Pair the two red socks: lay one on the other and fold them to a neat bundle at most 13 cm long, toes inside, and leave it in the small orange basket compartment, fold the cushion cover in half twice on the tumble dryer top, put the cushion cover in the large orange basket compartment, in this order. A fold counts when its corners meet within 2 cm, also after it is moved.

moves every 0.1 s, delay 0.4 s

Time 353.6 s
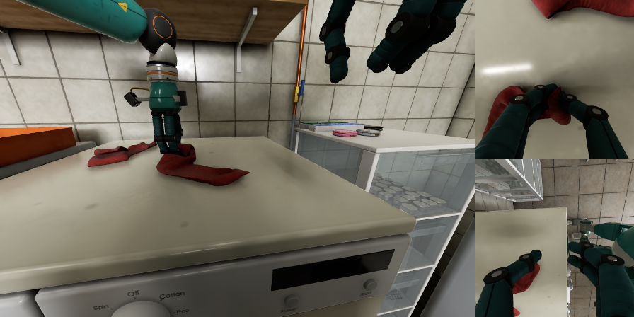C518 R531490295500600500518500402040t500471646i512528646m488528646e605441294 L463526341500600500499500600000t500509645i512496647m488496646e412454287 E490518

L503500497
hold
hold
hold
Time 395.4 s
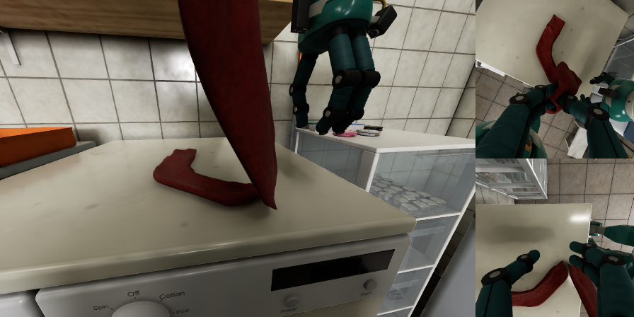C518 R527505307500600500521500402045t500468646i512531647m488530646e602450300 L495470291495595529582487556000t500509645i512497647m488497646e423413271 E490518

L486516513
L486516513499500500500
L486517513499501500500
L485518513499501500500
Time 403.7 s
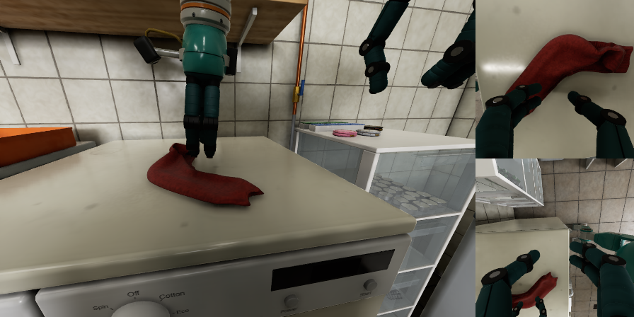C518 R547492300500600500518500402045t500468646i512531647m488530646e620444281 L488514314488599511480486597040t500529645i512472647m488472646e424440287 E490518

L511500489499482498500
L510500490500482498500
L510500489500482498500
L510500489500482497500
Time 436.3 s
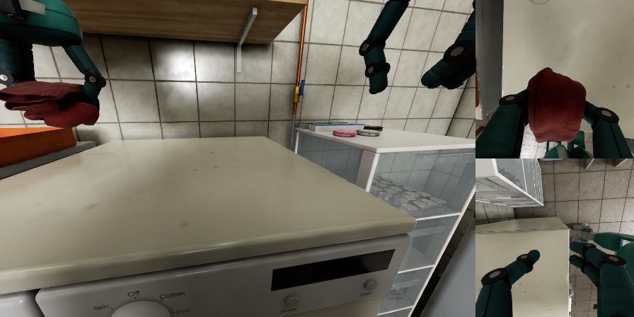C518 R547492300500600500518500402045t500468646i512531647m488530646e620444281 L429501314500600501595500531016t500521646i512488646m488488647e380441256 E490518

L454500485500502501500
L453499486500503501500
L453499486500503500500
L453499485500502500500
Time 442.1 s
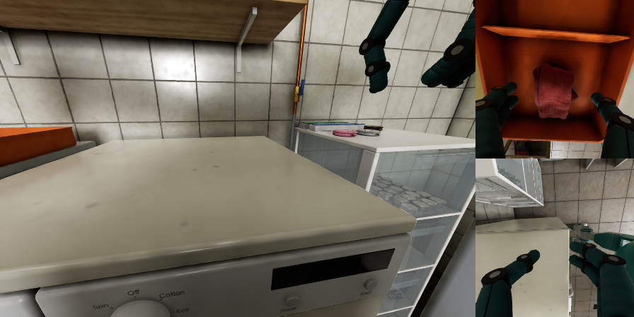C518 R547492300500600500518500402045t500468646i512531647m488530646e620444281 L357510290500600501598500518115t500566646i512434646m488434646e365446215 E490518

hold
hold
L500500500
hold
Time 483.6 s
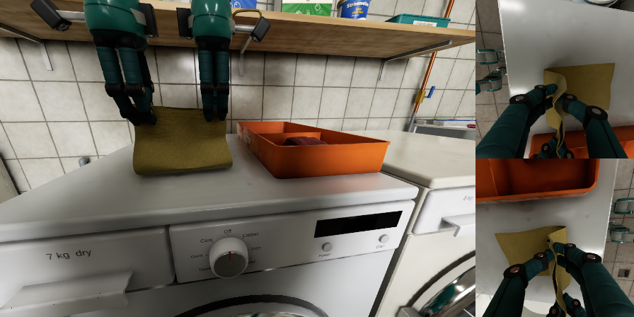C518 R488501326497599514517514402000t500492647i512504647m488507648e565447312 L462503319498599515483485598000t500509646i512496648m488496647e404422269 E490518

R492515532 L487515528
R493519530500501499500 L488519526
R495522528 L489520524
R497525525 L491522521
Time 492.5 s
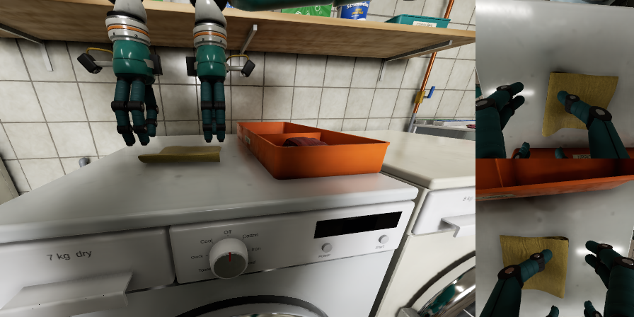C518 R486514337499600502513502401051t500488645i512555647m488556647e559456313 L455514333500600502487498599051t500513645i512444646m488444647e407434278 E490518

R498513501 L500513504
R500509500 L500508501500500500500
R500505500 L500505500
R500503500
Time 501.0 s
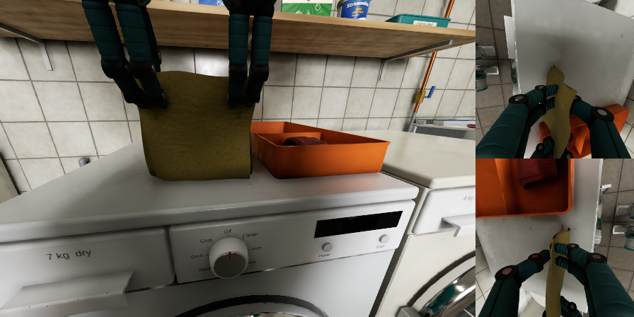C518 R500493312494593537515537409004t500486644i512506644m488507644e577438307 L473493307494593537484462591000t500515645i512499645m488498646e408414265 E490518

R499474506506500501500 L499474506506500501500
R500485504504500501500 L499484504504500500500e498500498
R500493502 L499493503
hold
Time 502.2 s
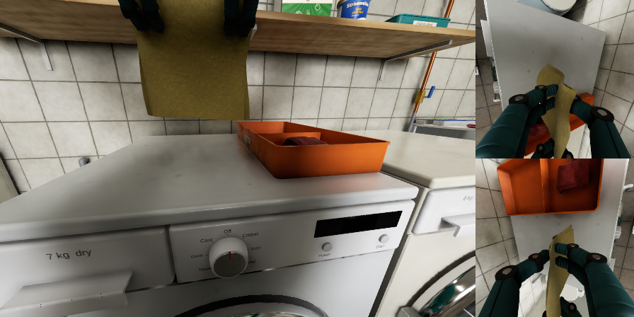C518 R499473319491587549515550415004t500486644i512506644m488507644e578430303 L472473314492587549485450585000t500515645i512499645m488498646e405413262 E490518

hold
hold
hold
hold
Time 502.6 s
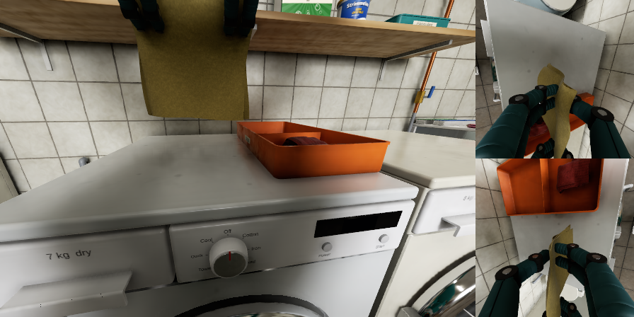C518 R499473318491587549515550415004t500486644i512506644m488507644e578430303 L472473314492587549485450585000t500515645i512499645m488498646e405413262 E490518

hold
hold
hold
hold
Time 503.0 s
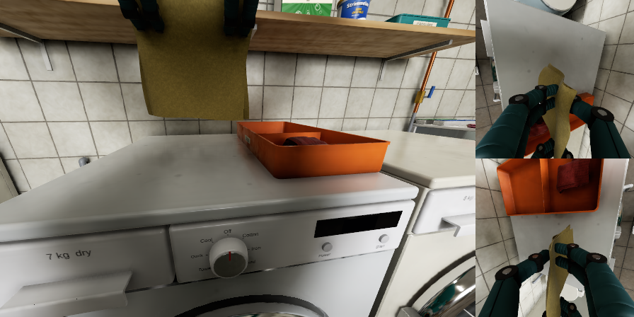C518 R499473318491587549515550415004t500486644i512506644m488507644e578430303 L472473314492587549485450585000t500515645i512499645m488498646e405413262 E490518

hold
hold
hold
hold
B500499500
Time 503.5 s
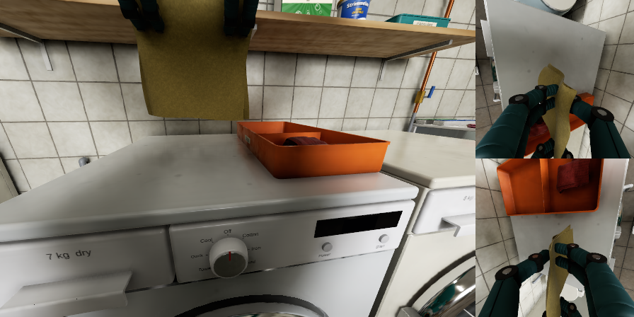C518 R499473318491587549515550415004t500486644i512506644m488507644e578430303 L472473314492587549485450585000t500515645i512499645m488498646e405413262 E490518

B501495500
B502490500
B504486500
B505481500
B505477500
B506473499
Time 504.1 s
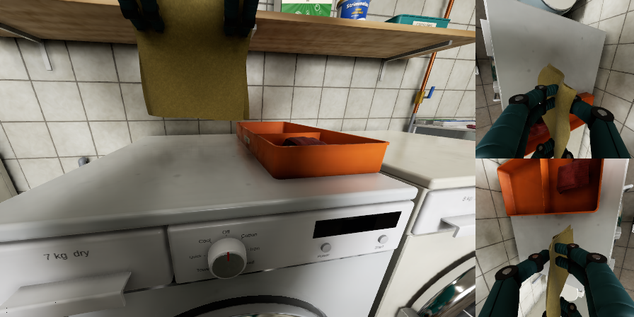C518 R499473318492587549515550415004t500486644i512506644m488507644e578430303 L472473314492587549485450585000t500515645i512499645m488498646e405413262 E490518

B507470499
B508467500
B508465500
B509464499
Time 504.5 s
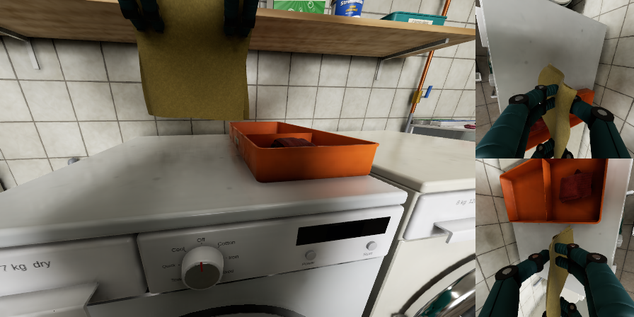C518 R499473318492587549515550415004t500486644i512506644m488507644e578430303 L472473314492587549485450585000t500515645i512499645m488498646e405413262 E490518

B509464499
B509464500
B508465500
B508466500
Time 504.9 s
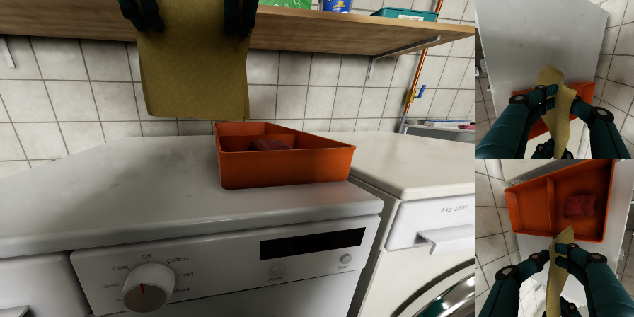C518 R499473318491587549515550415004t500486644i512506644m488507644e578430303 L472473314492587549485450585000t500515645i512499645m488498646e405413262 E490518

B507468499
B507470499
B506474500
B505478500
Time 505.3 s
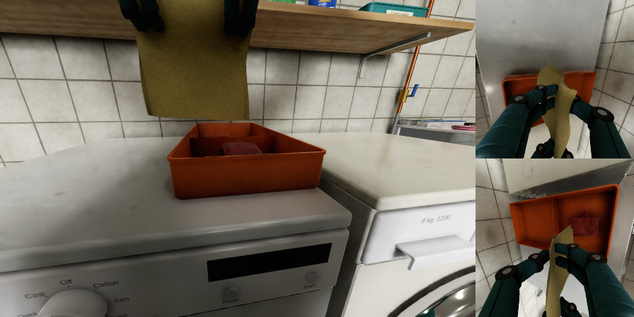C518 R499473319491587549515550415004t500486644i512506644m488507644e578430303 L472473314492587549485450585000t500515645i512499645m488498646e405413262 E490518

B504482500
B504486500
B502491500
hold
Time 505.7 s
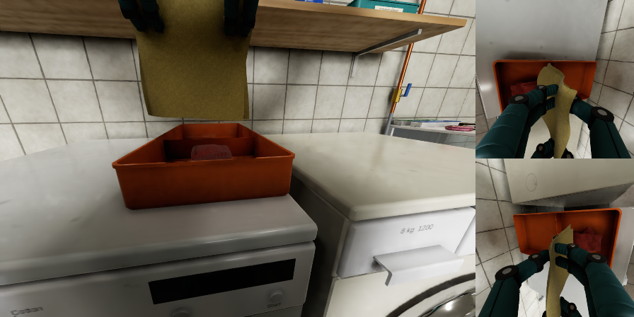C518 R499473319491587549515550415004t500486644i512506644m488507644e578430303 L472473314492587549485450585000t500515645i512499645m488498646e405413261 E490518

hold
hold
hold
hold
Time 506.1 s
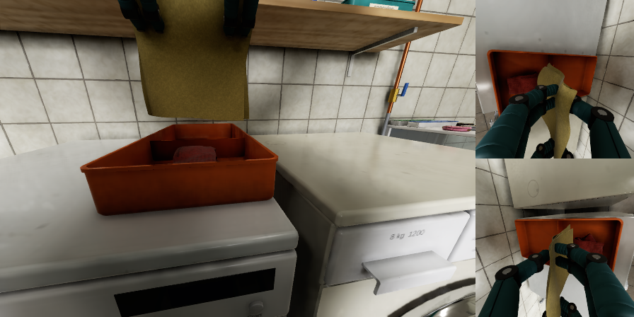C518 R499473319491587549515550415004t500486644i512506644m488507644e577430303 L472473314492587549485450585000t500515645i512499645m488498646e405413261 E490518

hold
hold
hold
L500500500
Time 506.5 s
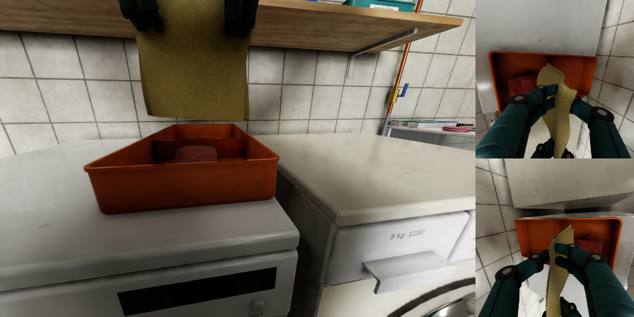C518 R499473319491587549515550415004t500486644i512506644m488507644e578430303 L472473314492587549485450585000t500515645i512499645m488498646e405413262 E490518

hold
hold
hold
hold
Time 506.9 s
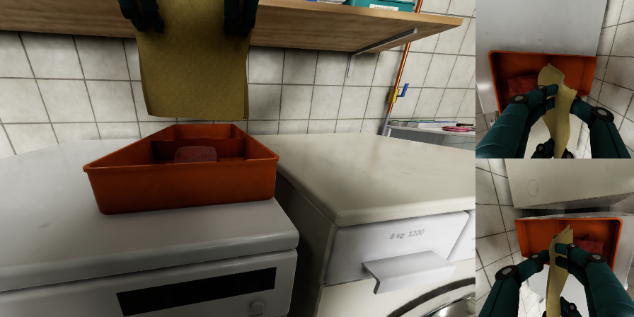C518 R499473319491587549515550415004t500486644i512506644m488507644e578430303 L472473314492587549485450585000t500515645i512499645m488498646e405413262 E490518

hold
hold
hold
hold
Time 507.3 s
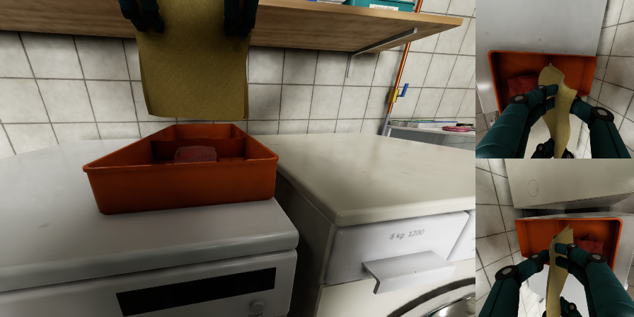C518 R499473318491587549515550415004t500486644i512506644m488507644e578430303 L472473314492587549485450585000t500515645i512499645m488498646e405413262 E490518

hold
hold
hold
hold
hold
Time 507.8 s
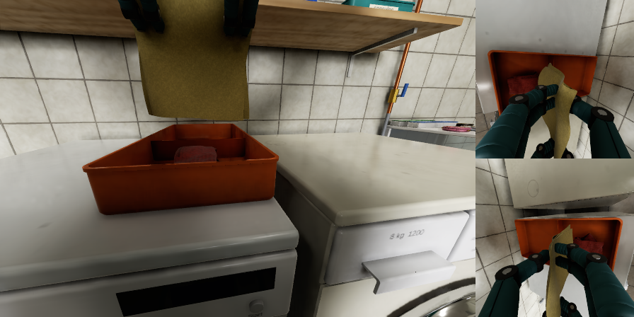C518 R499473319491587549515550415004t500486644i512506644m488507644e578430303 L472473314492587549485450585000t500515645i512499645m488498646e405413262 E490518

hold
R498500506503500500500 L498500506503500500500
R496501514506500501500 L496501514506500501500
R493502524510500502500 L493502524510500502500
R491502533514500502500 L491502533514500502500
R490502539517500503500 L489502538517499503500
R489503541518500503500 L488502541518499503500e500507507
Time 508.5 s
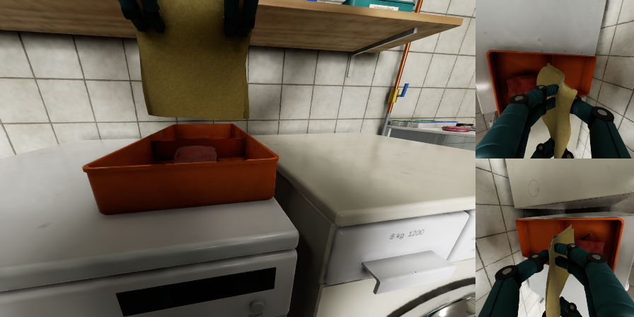C518 R498473320491585552515553416004t500486644i512506644m488507644e577430303 L471473316492585552486447584000t500515645i512499645m488498646e405414262 E490518

R490503542518501503500 L488503543518500503500e500509508
R490503543518501503500 L488503543517500503500e500513511
R491505545517500503500 L489505544516500502500e502516514
R492506546515500503500 L490506546516500502500e504517515
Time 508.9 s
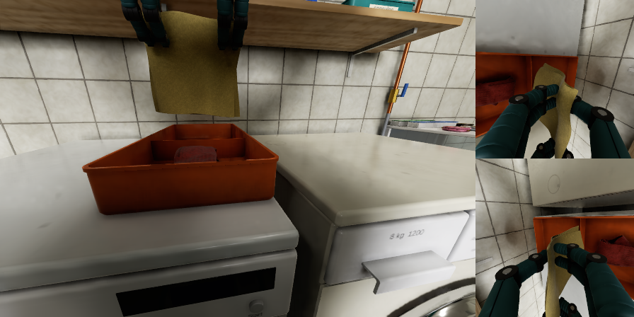C518 R494473336488572569512570429003t500486644i512506644m488507644e575434306 L467474331488572569488430570000t500515645i512499645m488498646e405417265 E490518

R493507547514500503500 L491507547515500502500e506519517
R494507547513500502500 L491506547513499502500e507520517
R494506546511500502500 L491505546510499502500e508519516
R494507546507500501500 L490506545507500501500e509518515
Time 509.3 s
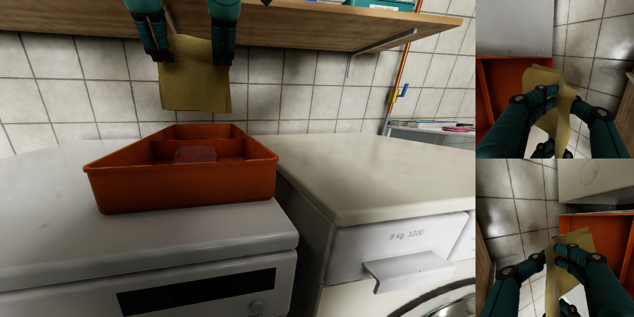C518 R489475355486552584509586449003t500486644i512506644m488506644e573440309 L462475350486552584491415551000t500515645i512499645m488498646e406424271 E490518

R494504545505500501500 L491504545506500500500e510515513
R494505543 L491505543
R495508540 L492507539
R496510534499500500500 L493509533499500500500
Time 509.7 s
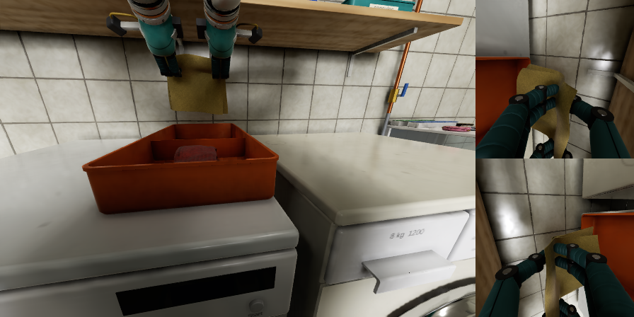C518 R486477375484536592506593464003t500486645i512506644m488506643e568447311 L459477371484537592494407536000t500515645i512499645m488498646e410431278 E490518

R498517521494500499500 L495517520494500499500
R501523508489500499500 L497522508490500497500e507504504
R503525496486501498500 L499524496486500497500
R504526488484501498500 L501524488484500497500
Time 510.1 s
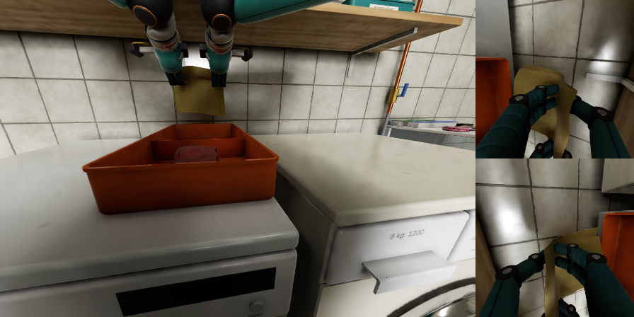C518 R483480393484534593506594467003t500486645i512506644m488506643e561452313 L456480389484534593495406533000t500515645i512499645m488498646e415439284 E490518

R504525483482500497500 L502524482483500496500
R504524481481500497500e500495499 L503523480482500496500
R505522479481500497500e499497500 L503521479481500497500
R505522478481500497500e500500500 L503521479481500497500
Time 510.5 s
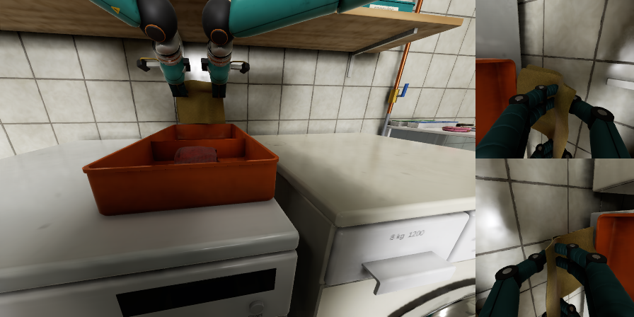C518 R482490395485549586509587452003t500486645i512506644m488506644e559454313 L455490391485549586492413549000t500515645i512499645m488498646e417440285 E490518

R505522479480500497500e496503501 L504521479481500496500
R504522479480501497500 L503522479481500496500
R504522479481500497500 L503520479481500496500
R504522478481500497500 L503521479481500496500
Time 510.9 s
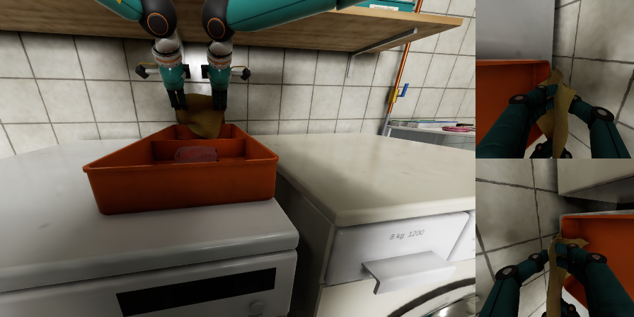C518 R484500386488570570513571431003t500486644i512506644m488507644e559453313 L457501382488571570489429570000t500515645i512499645m488498646e417440285 E490518

R504521479481500497500 L504520479482500497500
R503520480482500497500 L503520479482500497500
R503518480482500497500 L503519480482500497500
R503517480482500497500 L503517482482500497500
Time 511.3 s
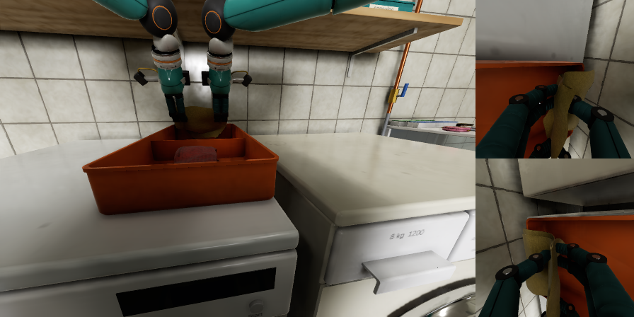C518 R486510377492588548515548414003t500487644i512507644m488508645e556456313 L458511372492588547485452586000t500515645i512499645m488498646e418444286 E490518

R503515483484500498500 L503515484484500497500
R502513487486500498500 L503513487486500497500
R502509491489500498500 L502508491489500498500
R501507493492500499500t500524487i500482491m500481490 L501505495493500499500i500519489
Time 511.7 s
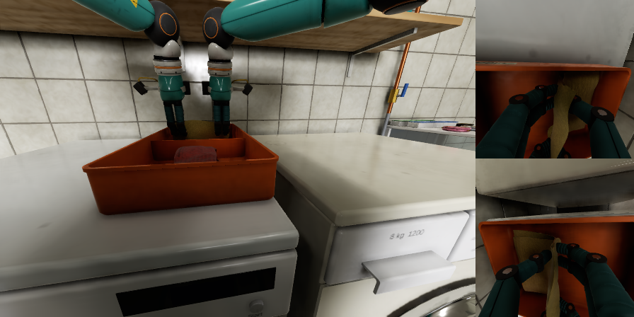C518 R487519367497597522517522404003t500487644i512508645m488508645e552460314 L460520363496597522484477596000t500515645i512499645m488498646e421450289 E490518

L501502498497500499500
hold
Rt500523488 L500502499499500500500
hold
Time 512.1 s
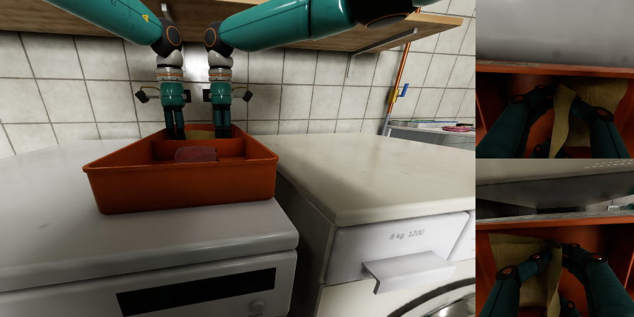C518 R488523362499600504517504402004t500488643i512509645m488509646e548463313 L461524357499600504483496598000t500514645i512498646m488498646e424454291 E490518

hold
Ri500481491 Lt500474486i500519489
Rt500516493i500488494m500487493 Lt500481491i500510493m500511493
Rt500501500i500501499m500501498 Lt500496498i500494499m500495499
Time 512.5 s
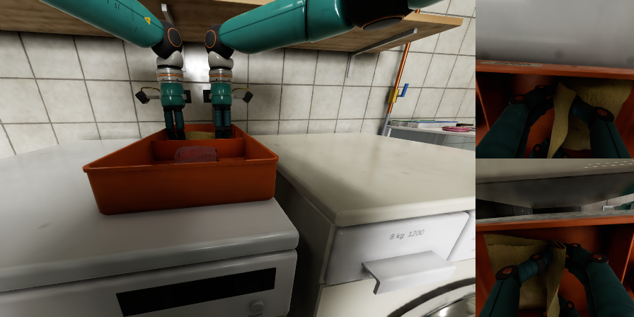C518 R488523362499600502517503401004t500489643i512510646m488510646e547463313 L461524357500600502483498599000t500514645i512498646m488497646e425454291 E490518

Rt500491502i500510500m500510500 Lt500507501i500483501m500483501
Rt500488503i500510501m500510500 Lt500509501i500482501m500483500
Rt500488503i500510501m500509500 Lt500511502i500483501m500484500
Rt500492502i500505501m500505501 Lt500505501i500493500m500493500
Rt500495501i500501500m500501500 Lt500501500m500498500
Li500501500m500501500
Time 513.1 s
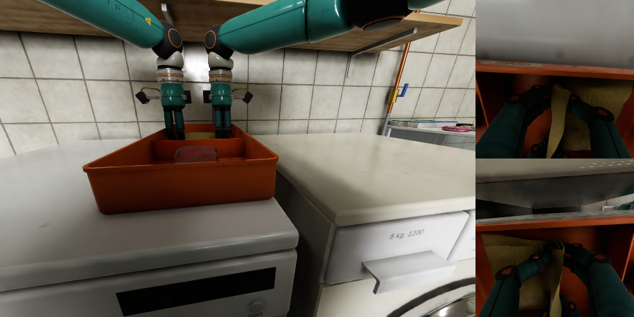C518 R489524361499600502517502401013t500485643i512516646m488516646e547464313 L461525357500600501483499599010t500516644i512488646m488488646e425455291 E490518

R500497501 L500497500i500501500
R500494501501500500500t500499500 L500494500501500500500i500501500
R500489500502500500500t500505499i500496499m500497499 L500489500502500500500
R500484499502500500500t500509497i500494498m500494498 L500484499502500501500
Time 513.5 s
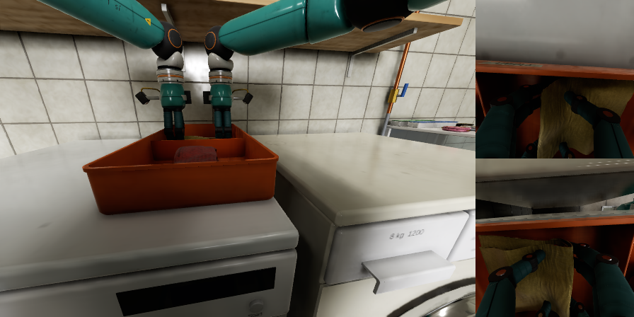C518 R489524361499600502517502401029t500476646i512522647m488522647e547464313 L461525357500600502483498599028t500523646i512478646m488478646e425455291 E490518

R500481498503500500500t500510497i500494498e505486500 L500481498503500501500
R500480497505500501500t500499501i500502501m500501501e510484500 L500480497505500501500
R501478494508500501500 L501478494507500501500
R502477490510500502500t500495502 L502477490510500502500
